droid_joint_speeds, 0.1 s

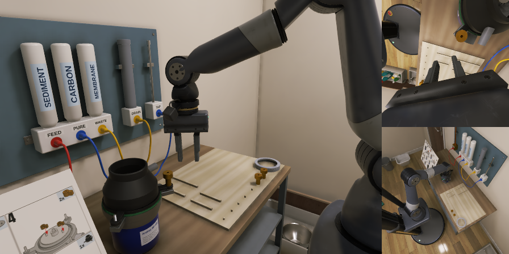R joints -19 28 84 1 70 75, 477 145 198, -3 0 -100, 83 55 -2, 33. Torso joints 484. Base. Camera 100 582 457, 61 -73 -29, -77 -63 -4

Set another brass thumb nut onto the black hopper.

[0.44, -0.15, 0.49, -0.06, -0.31, -1.67, 0.70, 0.000, 0.000, 0.000, 0.00]
